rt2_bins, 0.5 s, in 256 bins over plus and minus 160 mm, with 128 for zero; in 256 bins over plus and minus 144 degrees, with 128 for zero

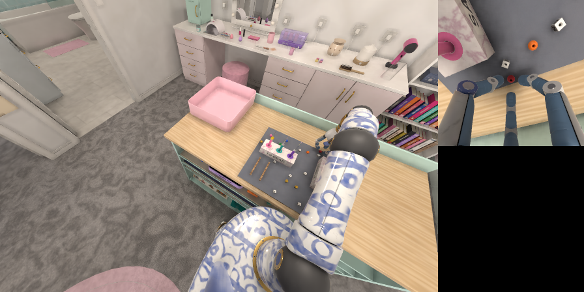R 677 -47 45, 0 -1 -100, 80 60 -1, 29, tips 0 -23 147, 20 11 147, -20 11 147. Base. Camera 0 190 715, 47 31 -83, 55 -83 0

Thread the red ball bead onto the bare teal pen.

0 127 128 114 128 128 128 202 128 128 128 128 128 128 128 128 128 128 128 128
